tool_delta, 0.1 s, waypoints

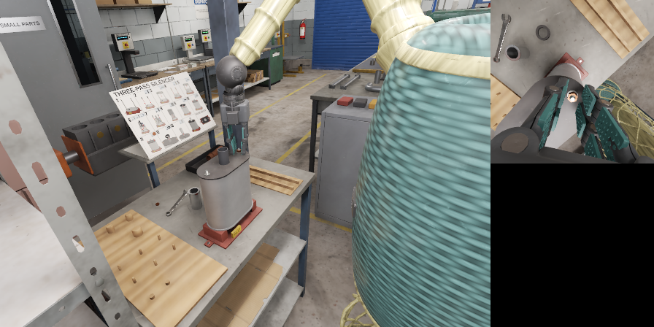R -48 365 761, 0 100 0, 99 0 -15, 24. Base. Camera 627, -4 49 87, 100 7 0

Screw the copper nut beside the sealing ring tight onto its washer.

R501500501500500396500 B500500500
